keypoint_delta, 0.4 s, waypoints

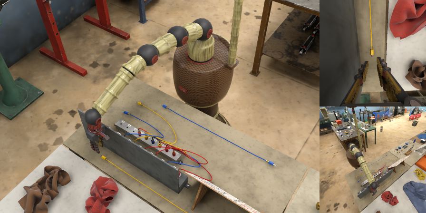R -426 1682 1167, -9 99 6, -59 0 -80, 28. Base. Camera 1792, -4 76 65, 100 6 0

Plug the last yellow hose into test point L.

R500542500500500500500501501 B500500500
